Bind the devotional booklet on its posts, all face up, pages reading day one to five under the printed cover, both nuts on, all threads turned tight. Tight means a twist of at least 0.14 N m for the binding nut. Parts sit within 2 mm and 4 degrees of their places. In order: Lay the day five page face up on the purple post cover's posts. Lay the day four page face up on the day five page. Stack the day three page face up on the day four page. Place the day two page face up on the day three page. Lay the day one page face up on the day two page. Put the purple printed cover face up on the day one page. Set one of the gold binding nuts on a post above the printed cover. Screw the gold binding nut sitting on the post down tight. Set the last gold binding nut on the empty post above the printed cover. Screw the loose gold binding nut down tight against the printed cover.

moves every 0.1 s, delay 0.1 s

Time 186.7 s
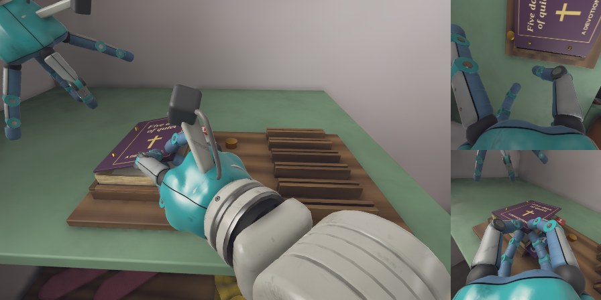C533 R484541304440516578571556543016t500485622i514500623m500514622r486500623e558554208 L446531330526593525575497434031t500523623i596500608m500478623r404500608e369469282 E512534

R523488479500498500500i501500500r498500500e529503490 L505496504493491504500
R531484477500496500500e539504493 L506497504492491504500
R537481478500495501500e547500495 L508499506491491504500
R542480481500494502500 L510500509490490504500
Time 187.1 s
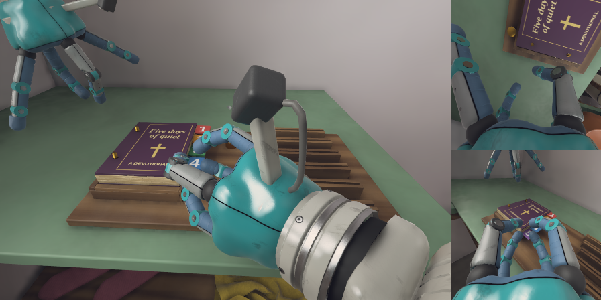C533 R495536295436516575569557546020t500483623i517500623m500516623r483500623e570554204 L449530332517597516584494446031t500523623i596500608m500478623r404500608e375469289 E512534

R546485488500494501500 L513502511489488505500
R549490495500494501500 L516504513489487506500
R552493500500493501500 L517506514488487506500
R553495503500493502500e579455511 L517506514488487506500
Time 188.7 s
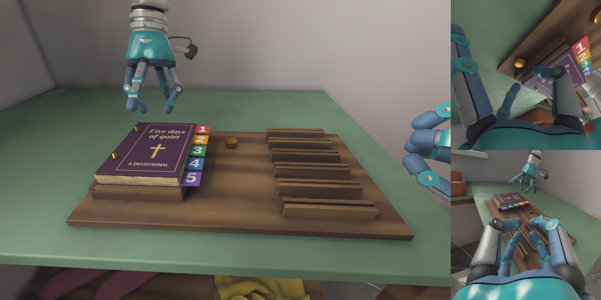C533 R545529292421513559554560559020t500483623i517500623m500516623r483500623e640505214 L467542348499596472600500497031t500523623i596500608m500478623r404500608e417481311 E512534

L499512502501501500500
L499513501501501500500
L499513500
L499513500
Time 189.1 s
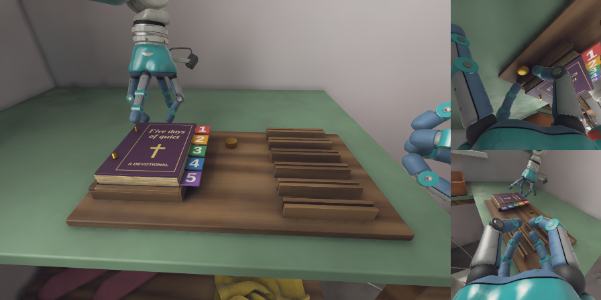C533 R545529292421513559554560559020t500483623i517500623m500516623r483500623e640505214 L467548349499596473600500496031t500523623i596500608m500478623r404500608e418483311 E512534

L500512499
L500510499
L500505499
hold
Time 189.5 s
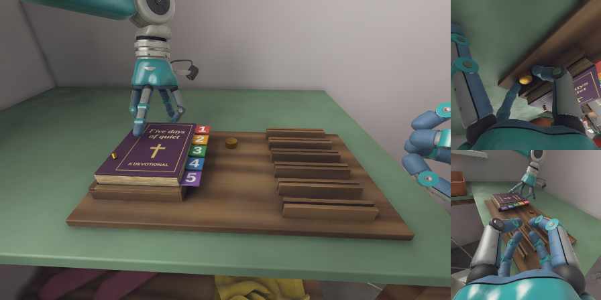C533 R545529292421513559554560559020t500483623i517500623m500516623r483500623e640505214 L467554349499596473600500496031t500523623i596500608m500478623r404500608e419486311 E512534

hold
Lt500495500m500503500
Lm500504500
L500499500t500495500m500504500
Lt500495500m500504500
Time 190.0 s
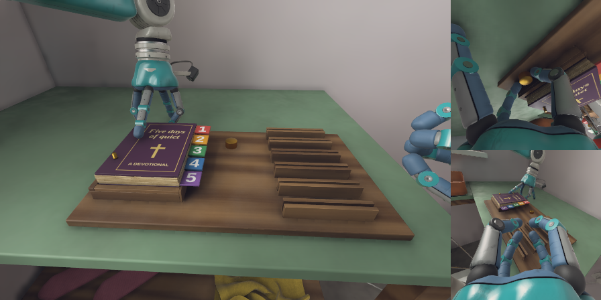C533 R545529292421513559554560559020t500483623i517500623m500516623r483500623e640505214 L467554349499596473600500496024t500518623i596500608m500480623r404500608e419487311 E512534

Lt500495500m500504500
Lt500495500m500505500
Lt500496498m500505498
Lt500489493i496500503m500516491r504500503
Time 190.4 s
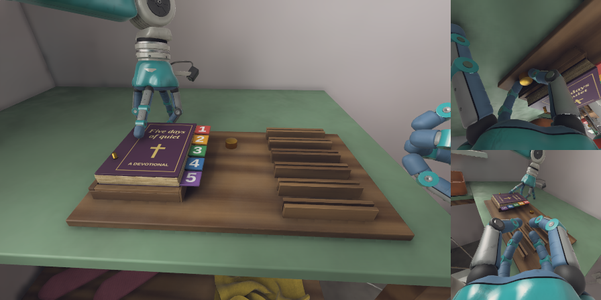C533 R545529292421513559554560559020t500483623i517500623m500516623r483500623e640505214 L467554349499596473600500496018t500514624i596500608m500483624r404500608e419487311 E512534

Lt500483489i495500504m500526483r505500504
Lt500481488i495500504m500527482r505500504
Li495500504r505500504
Li495500504r505500504
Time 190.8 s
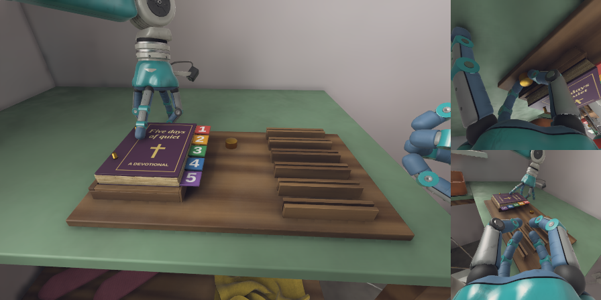C533 R545529292421513559554560559020t500483623i517500623m500516623r483500623e640505214 L467554349499596473600500496015t500513622i592500612m500485622r408500612e419487311 E512534

Li494500504r505500504
R500499500 Li494500504r505500504
hold
Li494500503r505500504
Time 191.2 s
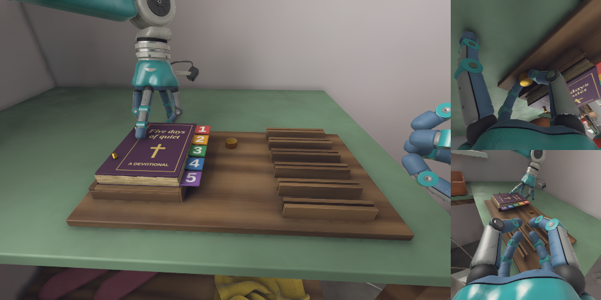C533 R545529293421513559554560559020t500483623i517500623m500516623r483500623e640505214 L467554349499596473600500496015t500513622i586500617m500485622r409500613e419487311 E512534

hold
Li494500503
Li495500503r506500505
L499499499
L499495499
L500489500i495500503
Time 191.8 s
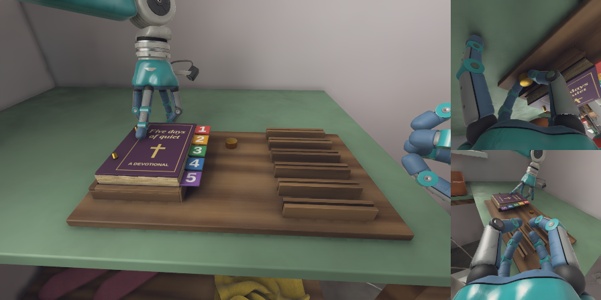C533 R545529293421513559554560559020t500483623i517500623m500516623r483500623e640505214 L467553349499596473600500496015t500513622i581500619m500485622r410500614e419487311 E512534

L500479500
L500471498500498500500
L499470494500486500500
L497473490500473500500
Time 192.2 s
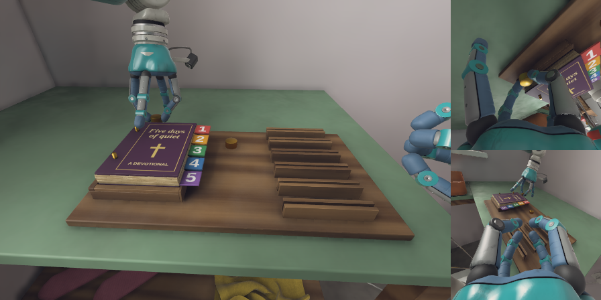C533 R545529293421513559554560559020t500483623i517500623m500516623r483500623e640505214 L467546348500596473600500497015t500513622i576500622m500485622r417500619e417482311 E512534

L496478485500463500500
L496483482500456500500
L497486480500453500500e463489487
L496490478500452500500e465488486
